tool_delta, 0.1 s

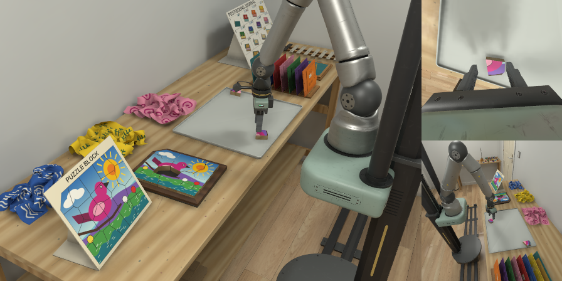R 184 789 1368, 0 100 0, 4 0 100, 56. Base. Camera 1651, 1 53 85, 100 -1 0

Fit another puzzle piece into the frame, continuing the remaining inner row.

R493508505500500498500
